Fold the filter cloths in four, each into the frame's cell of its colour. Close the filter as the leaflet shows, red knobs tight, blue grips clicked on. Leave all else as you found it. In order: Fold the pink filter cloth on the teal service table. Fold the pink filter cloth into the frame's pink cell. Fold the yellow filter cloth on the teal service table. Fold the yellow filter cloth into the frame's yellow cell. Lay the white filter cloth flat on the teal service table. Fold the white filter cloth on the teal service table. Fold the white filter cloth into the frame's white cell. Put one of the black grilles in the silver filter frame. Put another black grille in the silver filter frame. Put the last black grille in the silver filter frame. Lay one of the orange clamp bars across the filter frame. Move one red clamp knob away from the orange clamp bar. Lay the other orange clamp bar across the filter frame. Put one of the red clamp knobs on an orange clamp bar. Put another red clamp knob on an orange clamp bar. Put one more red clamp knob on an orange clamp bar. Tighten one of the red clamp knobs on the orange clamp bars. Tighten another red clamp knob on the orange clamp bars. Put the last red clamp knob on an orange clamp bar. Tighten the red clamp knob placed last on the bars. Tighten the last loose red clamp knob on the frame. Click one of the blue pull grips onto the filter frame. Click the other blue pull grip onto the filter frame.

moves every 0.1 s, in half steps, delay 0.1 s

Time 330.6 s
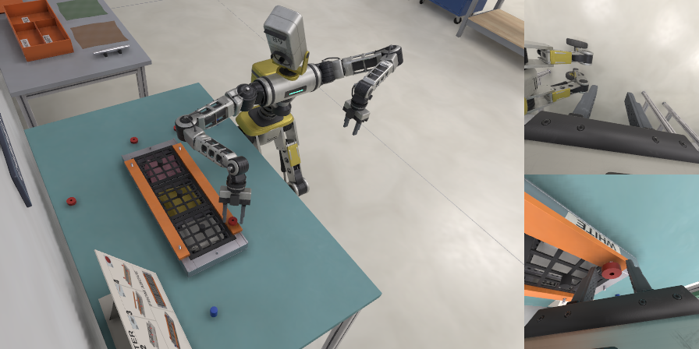C546 R503803472499590457600500497050e454759548 L626786596500600500556500417050e667726655

hold
hold
R499498498
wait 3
R501482502
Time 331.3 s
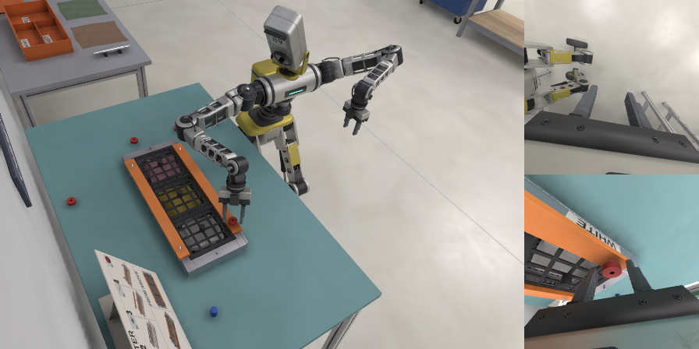C546 R503802472499590457600500497050e454759547 L626786596500600500556500417050e667726655

R499464503
R499458503
R497460502
R481462503500504500500
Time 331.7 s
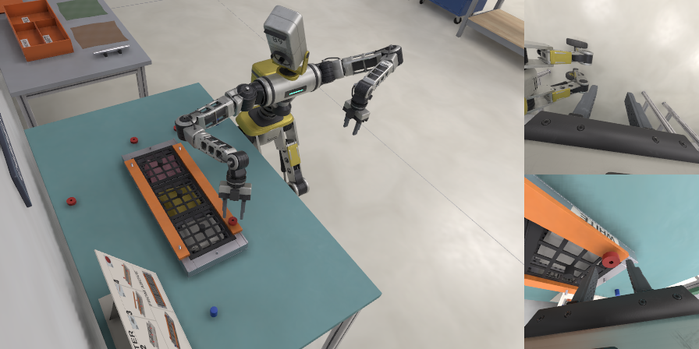C546 R503794473499590457600500497050e454758547 L626786596500600500556500417050e667726655

R459468507498508501500
R438478511496512500500
R424486515494516502500
R416492518492518503500
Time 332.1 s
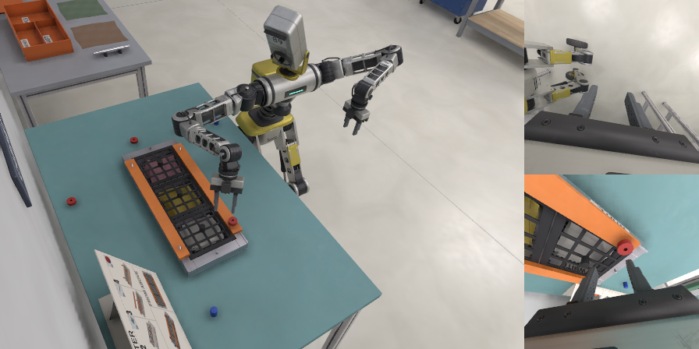C546 R491789475494589455599500488050e449756554 L626786596500600500556500417050e667726655

R414496521492518503500
R412498522491518501500e459496559
R411498523491518501500
R411498523492518503500
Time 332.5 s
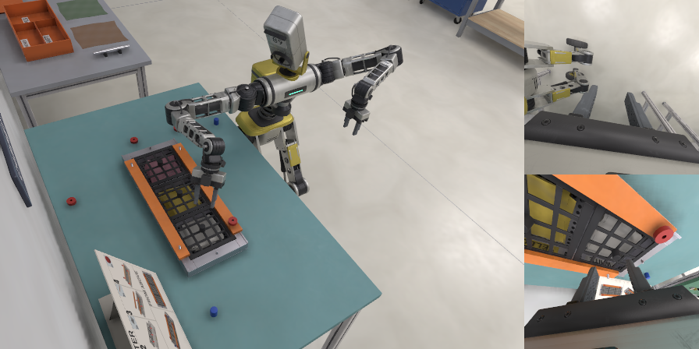C546 R472788480487586450597500475050e440755566 L626786596500600500556500417050e667726655

R412500525492518503500
R412500525490518504500
R411498523490518504500
R411498523492518503500e484502553
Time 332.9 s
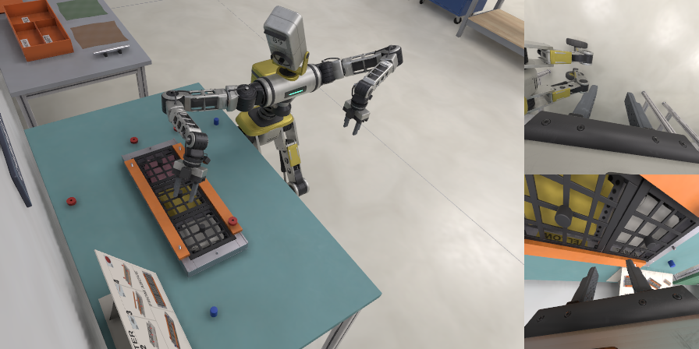C546 R452788485478582447593500462050e435752579 L626786596500600500556500417050e666726655

R411500523493518504500
R411502523492516505500
R411502523491516508500
R409502525491518508500
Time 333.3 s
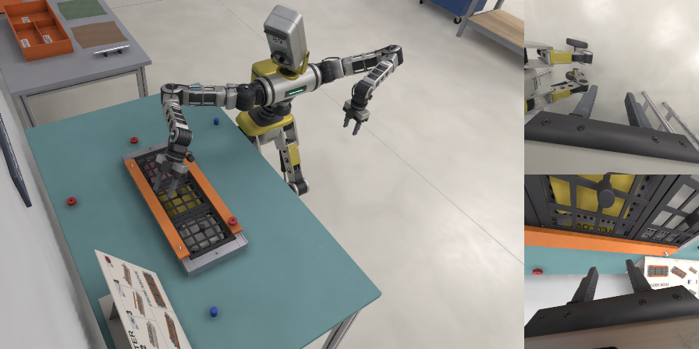C546 R433788490468577445587501451050e433752590 L626786596500600500556500417050e667725655

R409504525490518506500
R409506525490516506500e497506533
R409508525493516507500e498508527
R411510523493516507500e499506524
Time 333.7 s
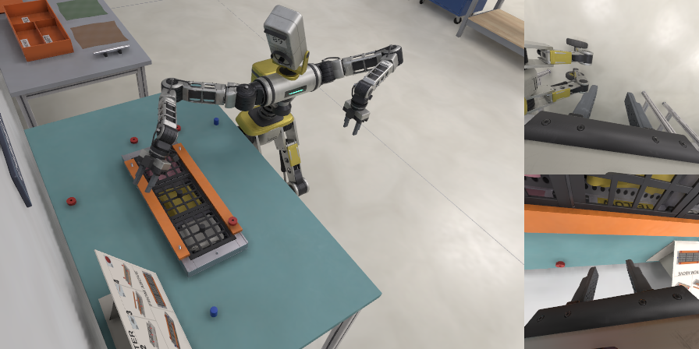C546 R413789495458572445580501440050e432753597 L626786596500600500556500417050e667726655

R411510523491516508500e500504522
R413510520490518506500e500506514
R412512518490518506500e499512506
R414514514491516508500
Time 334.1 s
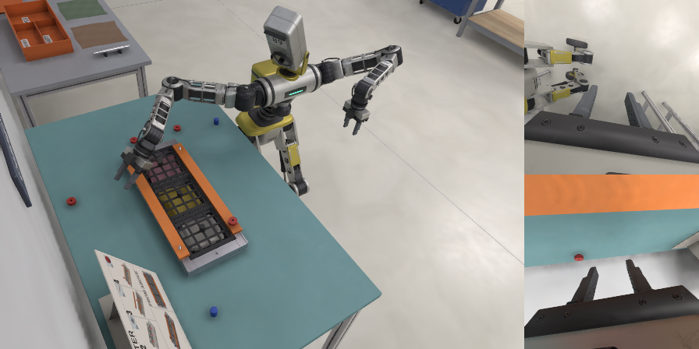C546 R394792500447566446572501430050e432755601 L626786596500600500556500417050e667726655

R414516514491516508500
R417520510491516508500
R415524509490514511500
R416532506490514511500e502526477
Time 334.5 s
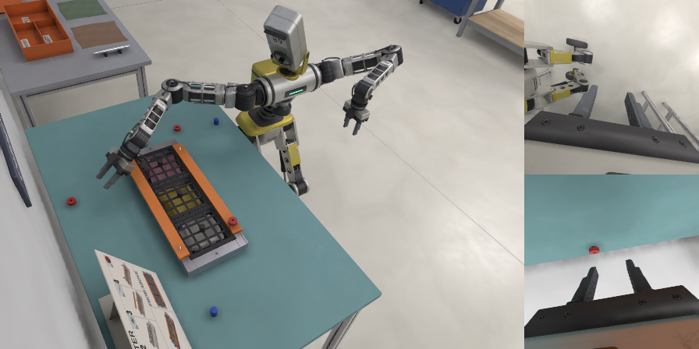C546 R375796502437558449563500422050e432757598 L626786596500600500556500417050e667726655

R420542501490514511500e503532467
R430550490492510510500e504528450
R439552482494508509500e510528444
R458544482495504508500
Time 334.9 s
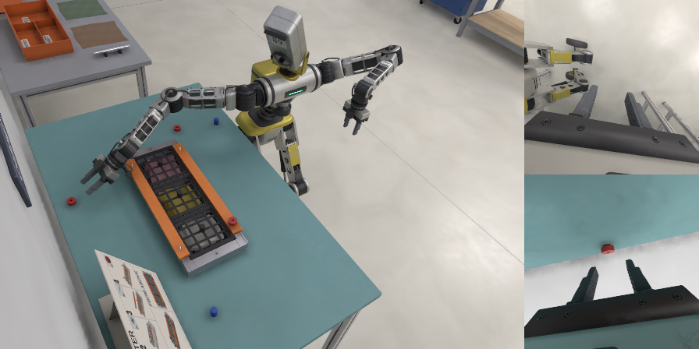C546 R359806501429551451557500418050e433763589 L626786596500600500556500417050e667726655

R474530486497502507500
R489514493
hold
hold
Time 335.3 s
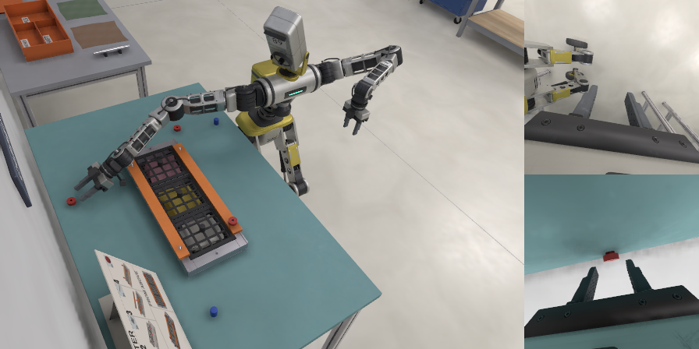C546 R355810499427548451556500417050e434765584 L626786596500600500556500417050e666726655

hold
R495506496
R487510491
R484514486
R481518486
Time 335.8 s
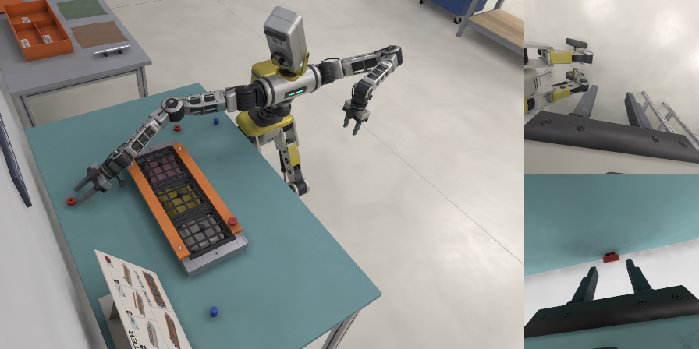C546 R354812498427548451556500417050e436766579 L626786596500600500556500417050e666726655

R480518487501500497500
R481514486
R481500486499500503500e526528455
R486496490e523534469
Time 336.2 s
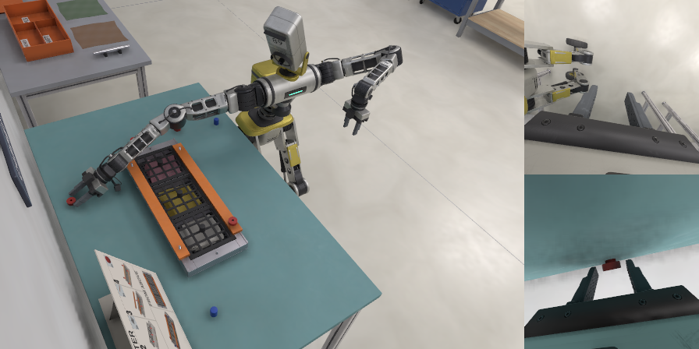C546 R350815495428549451556500417050e440769569 L626786596500600500556500417050e666726655

R493510497e518532477
R500512500502500499500e510520489
Re502506496
hold
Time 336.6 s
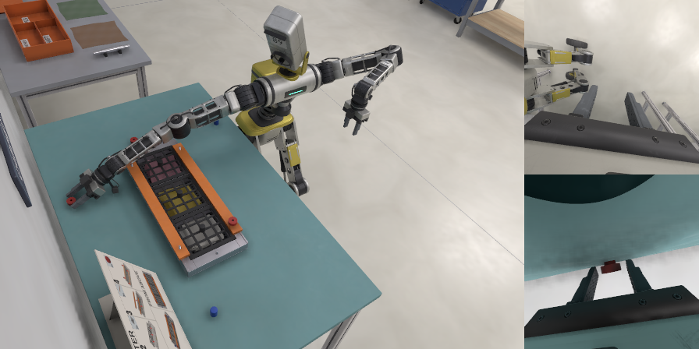C546 R348816494427548451556500417050e443773566 L626786596500600500556500417050e667726655

hold
R500500500499500498470
R500500500
hold
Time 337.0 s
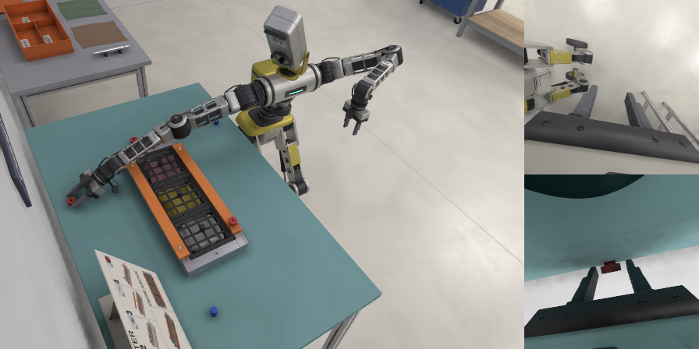C546 R348816494428549451556500417033e443773566 L626786596500600500556500417050e667726655

hold
hold
hold
R501492502
R507484503
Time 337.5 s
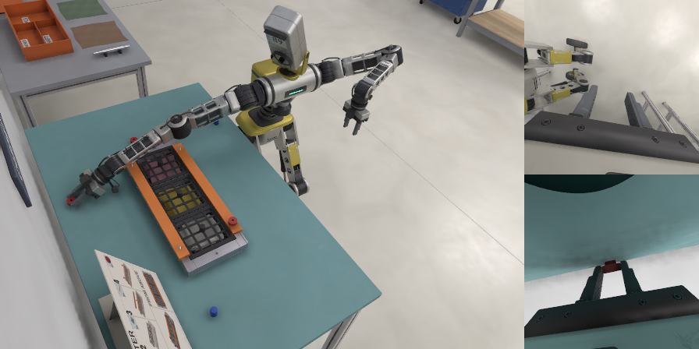C546 R348815494428549451556500417032e442773567 L626786596500600500556500417050e667726655

R510482505
R510480505
R515472505
R529454508500498500500
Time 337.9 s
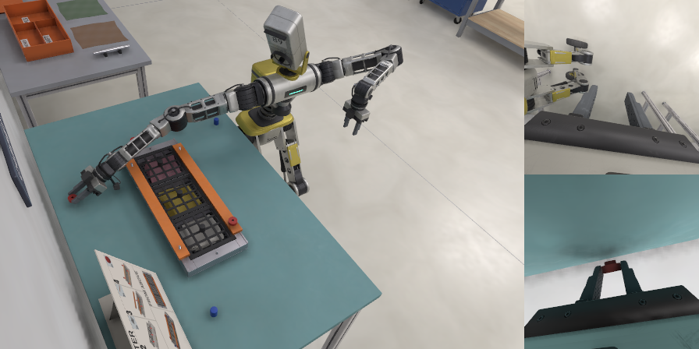C546 R351811495428549451556500417032e438769575 L626786596500600500556500417050e667726655

R542440511e477470572
R557436504498496501500
R569442494498494501500
R577460487500490500500
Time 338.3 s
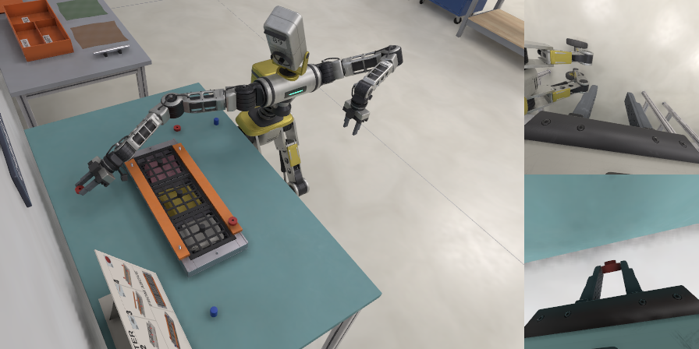C546 R363797496429548449558500419032e433763589 L626786596500600500556500417050e666726655

R579476483502486499500
R581486475500484500500e498502520
R584490468500484500500e500508507
R587492461500484500500
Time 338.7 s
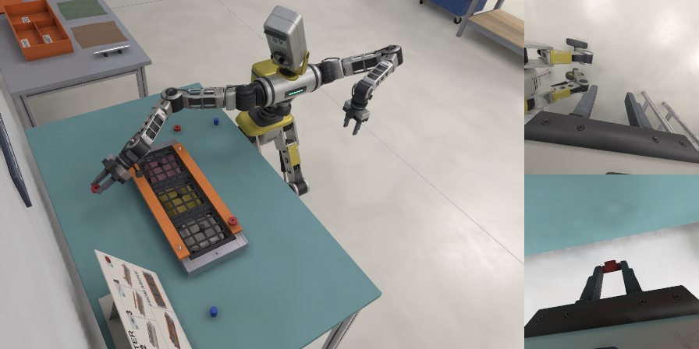C546 R381793491435548442567500425032e433763594 L626786596500600500556500417050e667726655

R588492456500484500500
R590492455502482499500
R590494455502482499500e503502475
R590496455499484498500e504506476
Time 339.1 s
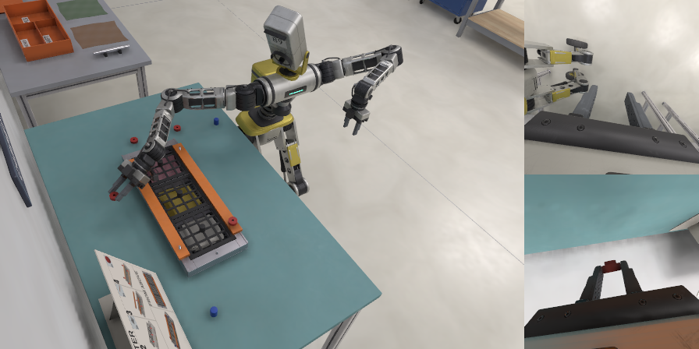C546 R400791482443549434576500435032e433762590 L626786596500600500556500417050e667726655

R590498455499484498500e504500473
R587500459500484500500e505496471
R586500460500484500500e507500470
R586502460500482500500
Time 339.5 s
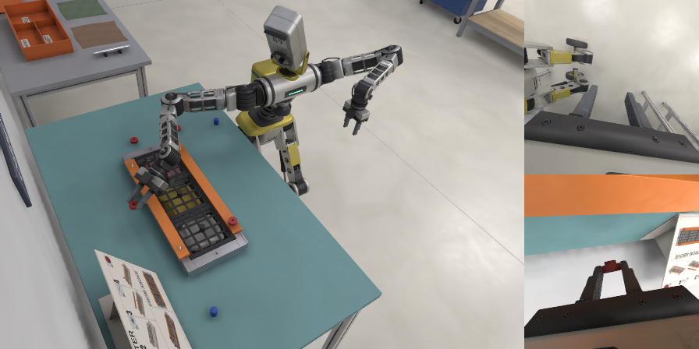C546 R419791473451548428583500444032e434762584 L626786596500600500556500417050e667725655

R587504461500482500500
R587508461500482500500
R587508461500482500500
R586510460500482500500e516498454
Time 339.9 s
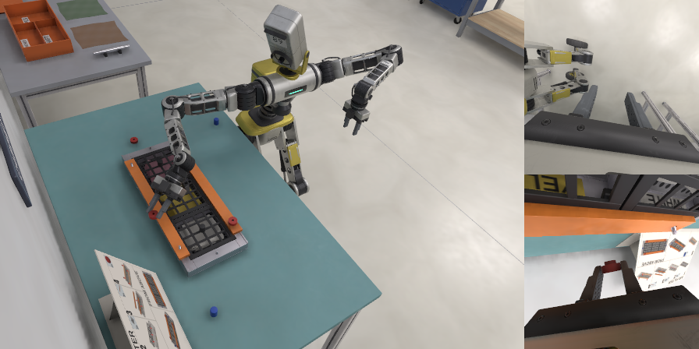C546 R438792464461548422590500456032e437760575 L626786596500600500556500417050e667725655

R586512460500482500500e517498456
R585514463500482500500e520498454
R582514465500484500500
R564512471500488500500
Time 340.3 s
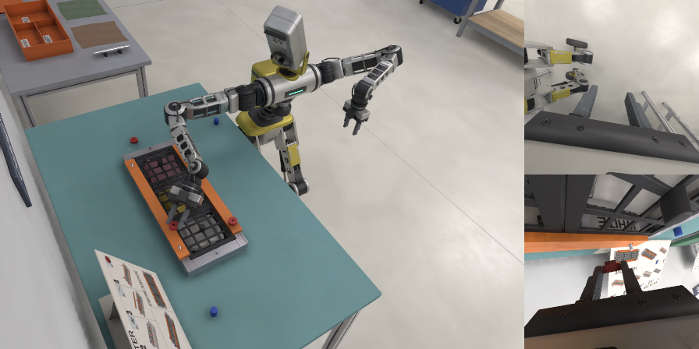C546 R456795456471548417594500467032e441760566 L626786596500600500556500417050e666726655

R542510480500492500500
R520504490
R505500497500498500500
R500500500
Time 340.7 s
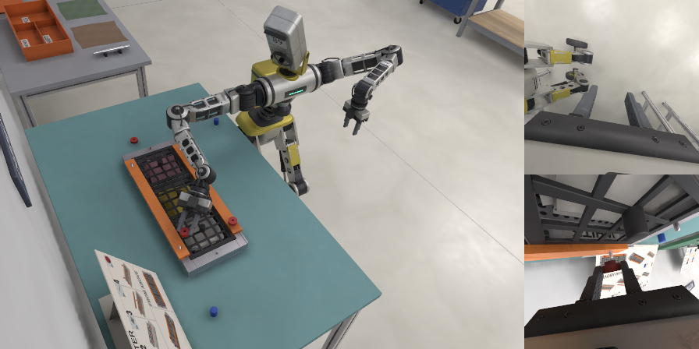C546 R462796453475548416596500471032e443759562 L626786596500600500556500417050e666726655

hold
hold
R497500492
R494502483
R493504474
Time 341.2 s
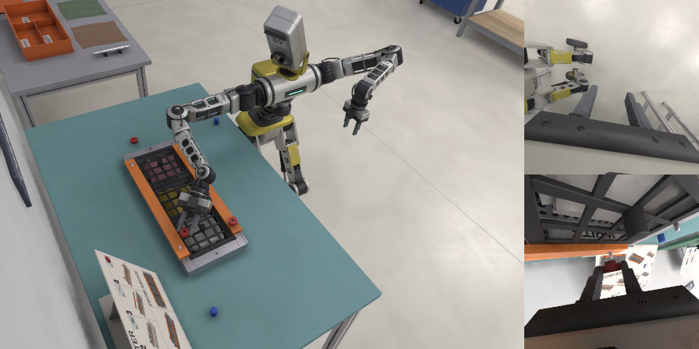C546 R462797452475548416596500471032e444759561 L626786596500600500556500417050e666726655

R491504470
R490504469
R491504470
R492504477
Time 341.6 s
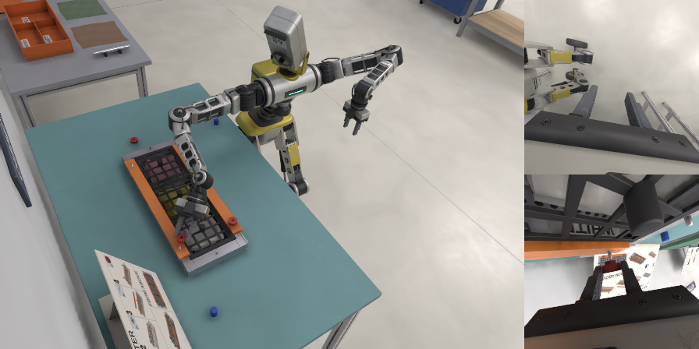C546 R460798445475548416596500471032e447759556 L626786596500600500556500417050e666726655

R496502483
R497500492
hold
hold
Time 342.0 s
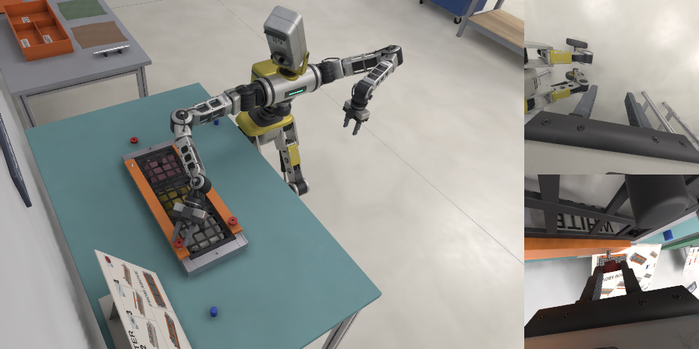C546 R459798442475548416596500471032e448758555 L626786596500600500556500417050e666726655

R501502502
R501506502
R500508500
R500506500
R500506500
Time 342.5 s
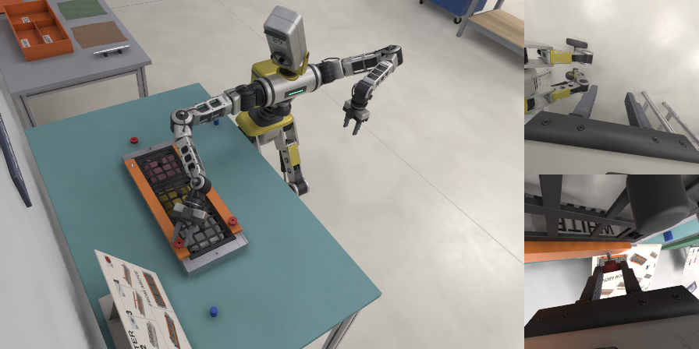C546 R459799442475548416596500471032e448758555 L626786596500600500556500417050e666726655

R501506502
hold
hold
hold
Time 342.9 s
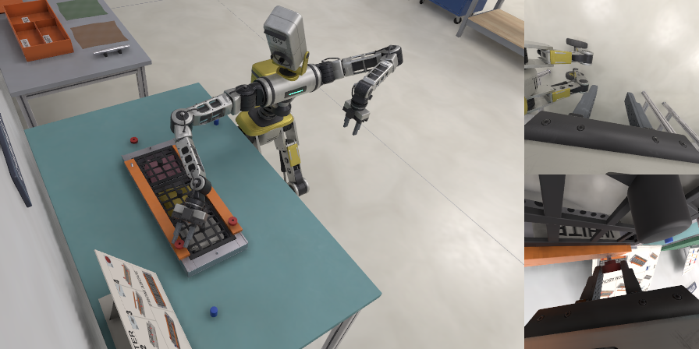C546 R459800443475548416596500471032e448759555 L626786596500600500556500417050e666726655

R499504498
R499506498
R500508500
R500508500
hold
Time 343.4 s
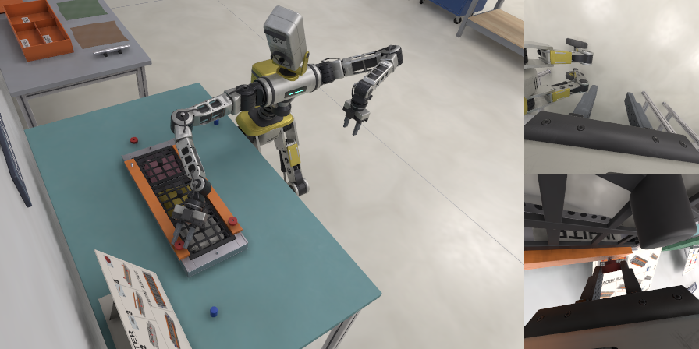C546 R459801442475548416596500471032e448759554 L626786596500600500556500417050e667726655

hold
R500504500502500499518
R500502500
R500498500500500500500
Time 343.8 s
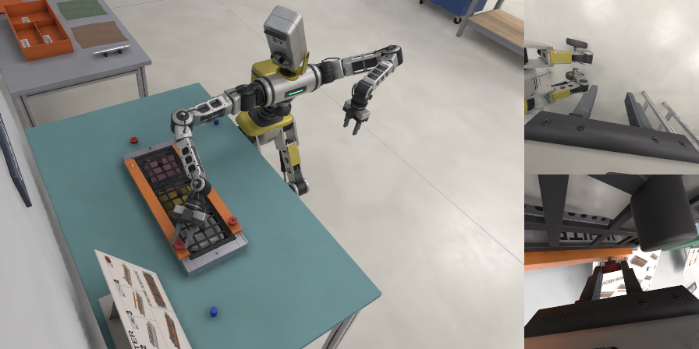C546 R459802443475549416596500471050e448759554 L626786596500600500556500417050e667726655

hold
hold
hold
R502482515
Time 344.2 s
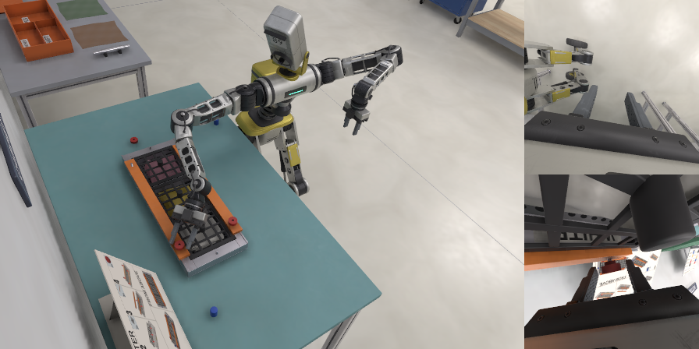C546 R459801443475549416596500471050e448759554 L626786596500600500556500417050e666726655

R508462531
R520456547506494498500
R530464555515488498500
R539470561522482498500
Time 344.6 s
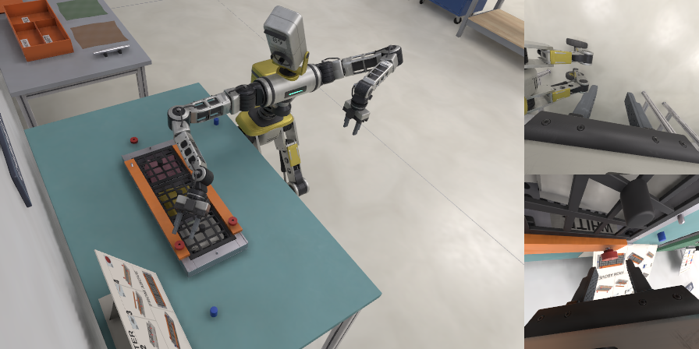C546 R463793452479553418597500475050e443759562 L626786596500600500556500417050e667726655

R548478564528480496500
R551486565530478495500e491508523
R552492564530476495500
R551498562529476498500
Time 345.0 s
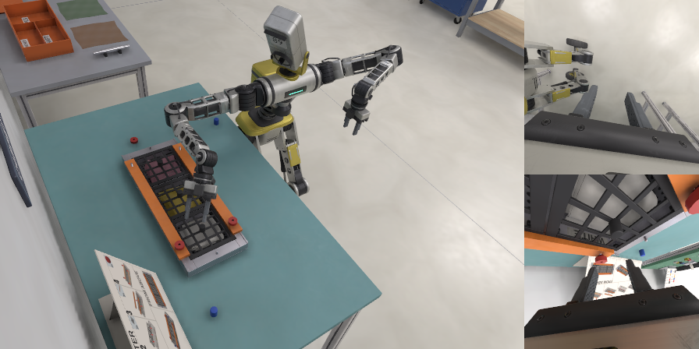C546 R473789466493569428600501491050e440760567 L626786596500600500556500417050e666726655

R550502563530478502500
R547506563529478505500
R546506561528478506500
R546506561529476508500
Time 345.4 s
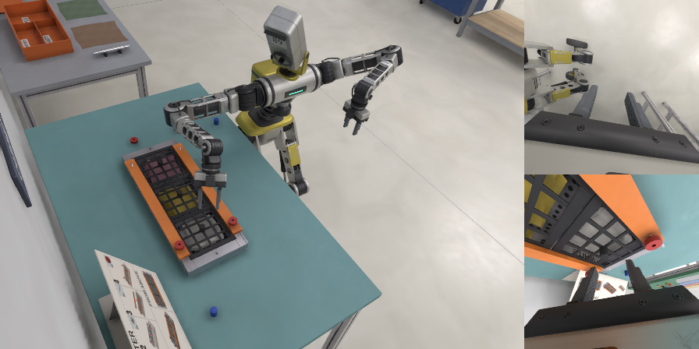C546 R483790479501582443600504508050e440759567 L626786596500600500556500417050e666726655

R546506561529476508500
R545506559529478508500
R545504559529478508500
R545502559530478507500
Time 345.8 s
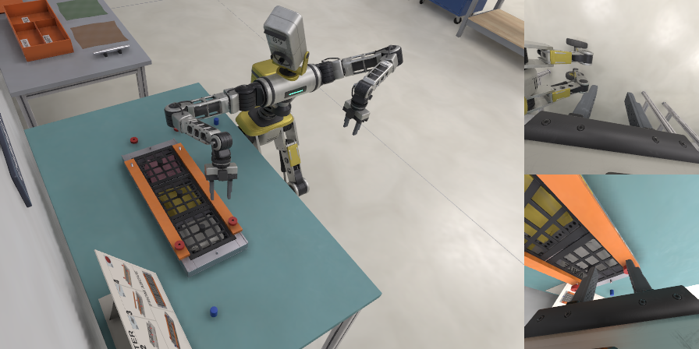C546 R493791492504592462596507526050e442758563 L626786596500600500556500417050e666726655

R544502558529478508500
R542502559529476508500
R541502557528476506500
R543502556528478506500
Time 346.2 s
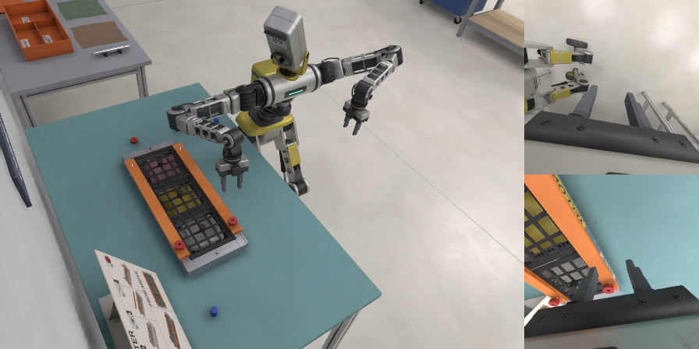C546 R502791505504598483590504544050e446757557 L626786596500600500556500417050e666726655

R540502553526480507500
R531500542520484506500
R520500528515488505500
R510500512508494502500
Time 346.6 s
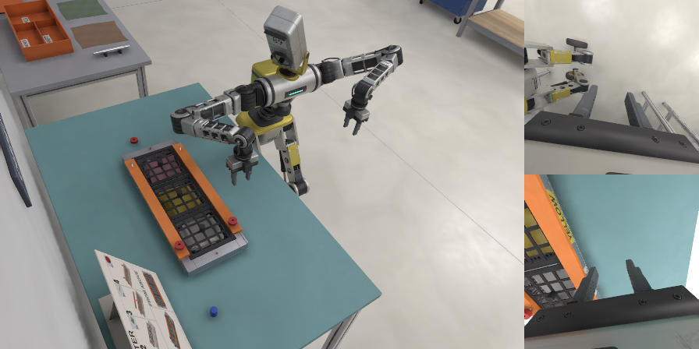C546 R509791514500600499584501555050e450755552 L626786596500600500556500417050e666726655

hold
R500500500
hold
hold
B506500500
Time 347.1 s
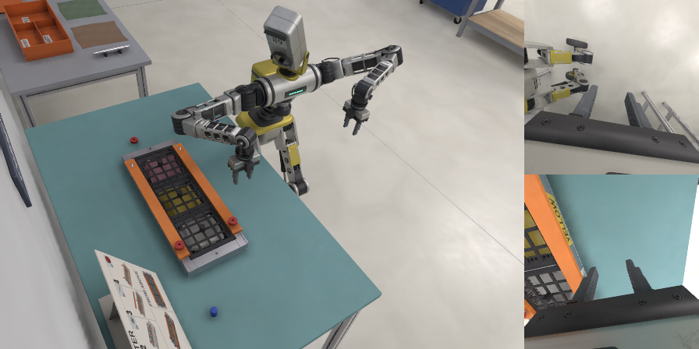C546 R510791514500600500583500555050e451755551 L626786596500600500556500417050e666726655

B518500501
B532500501
B544500502
B553500502
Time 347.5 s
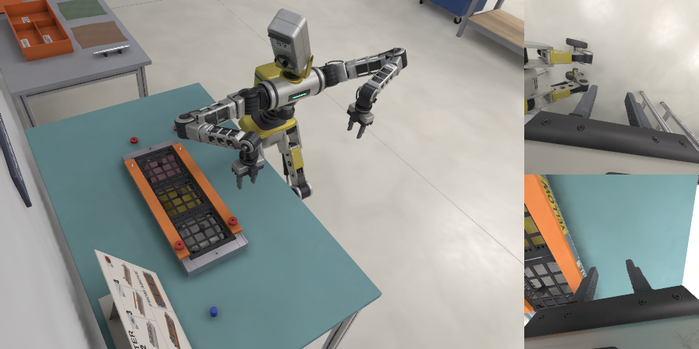C546 R517791504500600500583500556050e458755541 L633786586500600500556500417050e673726645

B559500502
B562500502
B562500503
B560500503
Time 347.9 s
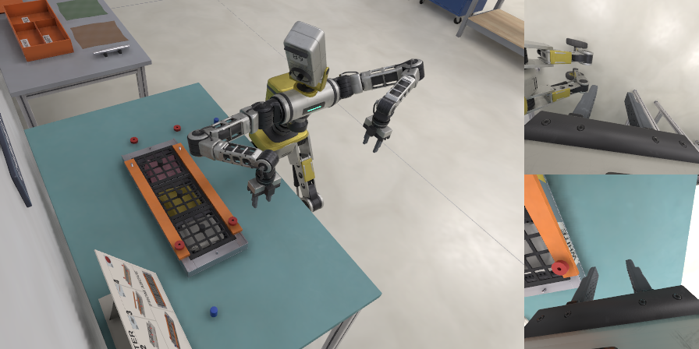C546 R532791482500600500583500556050e473755518 L648786564500600500557500418050e688726624

B554500502
B546500502
B536501502
B524501501
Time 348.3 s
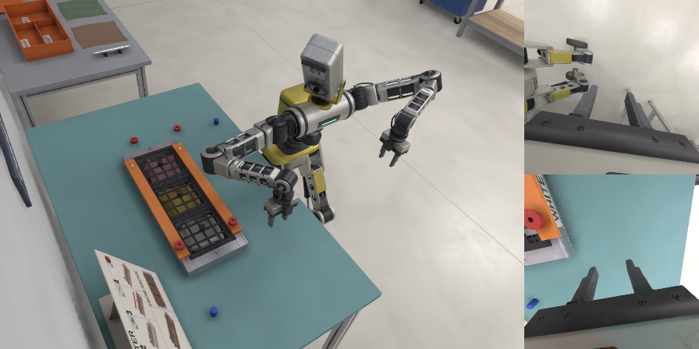C546 R545791464500600500582500557050e486755501 L660786548500600500557500418050e700726608

B511500500
B502499497
B499500492
B499500485
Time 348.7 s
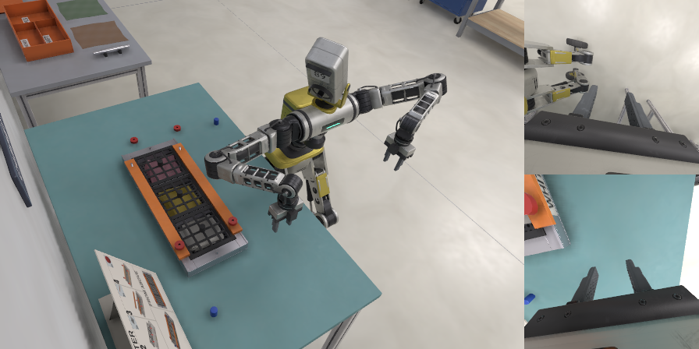C546 R545791463500600500583500556050e486755499 L661786545500600500556500417050e701726604

B500500479
R498500501 B500500472
B501500465
B501500459
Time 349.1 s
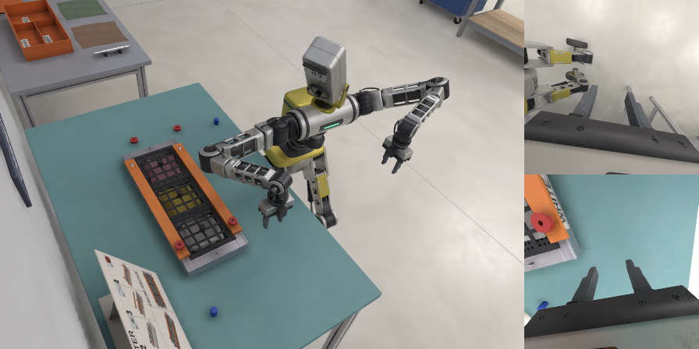C546 R535791466500600500587500549050e479755508 L657786539500600500550500413050e702726595

R499500498 L499500498 B500500454
B500500448
R498500501 B500500443
B500500438
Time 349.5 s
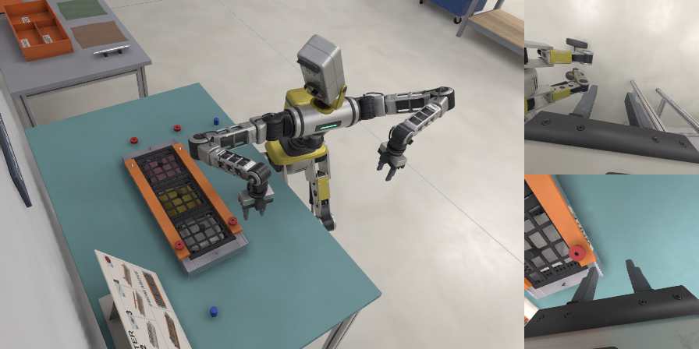C546 R516791475500600500594500535050e467755524 L648786527500600500536500407050e701726576

B500500434
B500500429
B500500426
L498500499 B500500423
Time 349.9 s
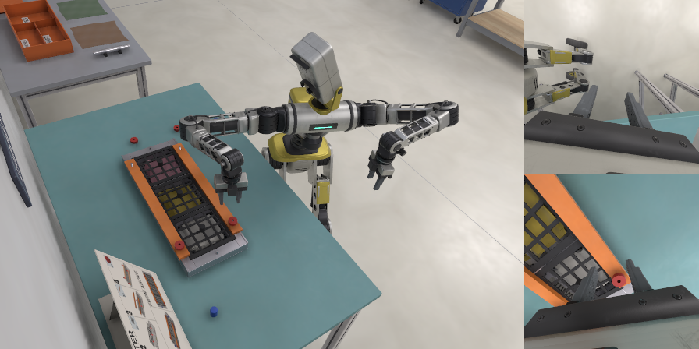C546 R493791491500600500599500515050e456755550 L633786515500600500515500401050e695726551

R499500502 B500500420
B500500418
B500500417
B500500416
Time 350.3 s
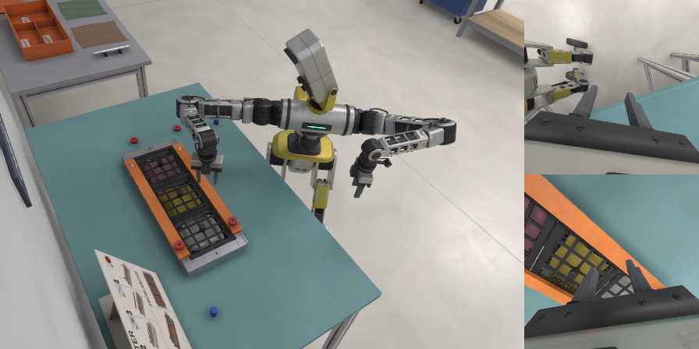C546 R472791516500600500600500490050e450755582 L613786504500600500491500400050e682726524

B500500415
B500500415
B500500416
B500500417
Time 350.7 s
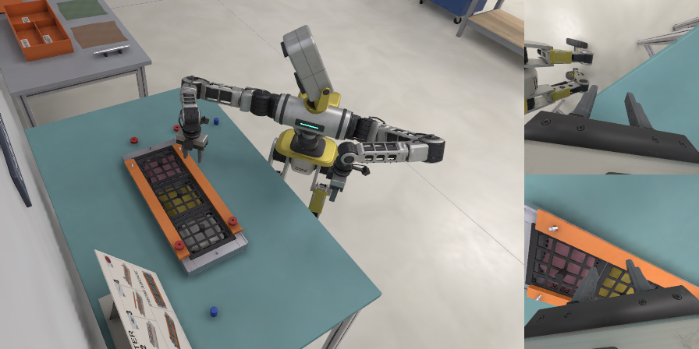C546 R456791546500600500594500465050e452755615 L590786499500600500466500406050e662726500

B500500419
B500500421
B500500424
B500500427
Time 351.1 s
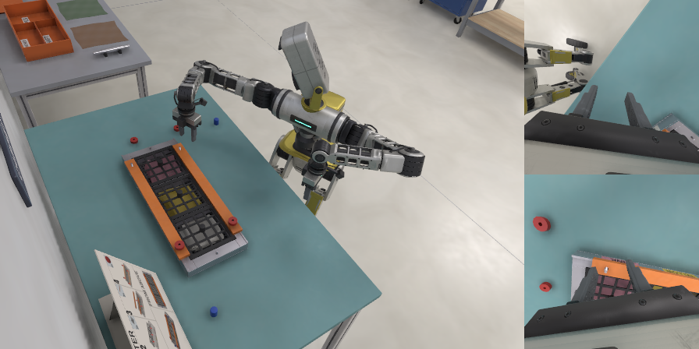C546 R449791577500600500583500444050e462755646 L568786499500600500444500417050e638726484

B500500431
B500500435
R499500498 B500500440
L502500499 B500500445
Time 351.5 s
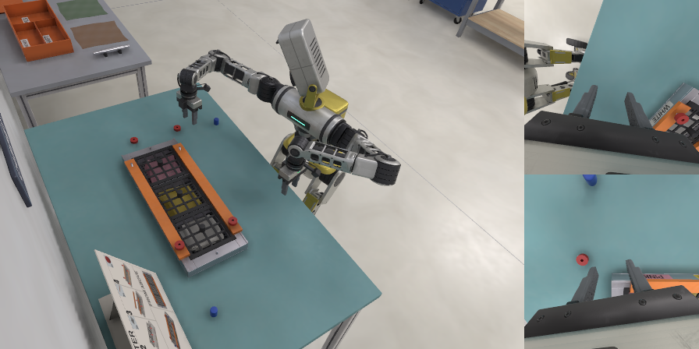C546 R449791603500600500570500428050e475755668 L550786504500600500429500430050e616726474

B500500450
B500500456
B500500462
B500500468
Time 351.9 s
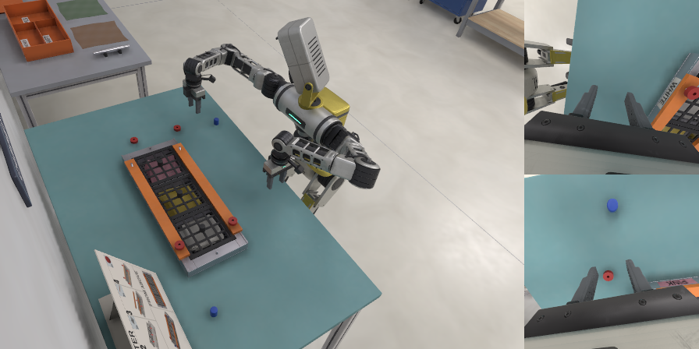C546 R452791621500600500559500420050e487755682 L539786509500600500420500440050e600726471

B500500474
R499500498 B500500481
B500500488
R501500497 L502500499 B500500495
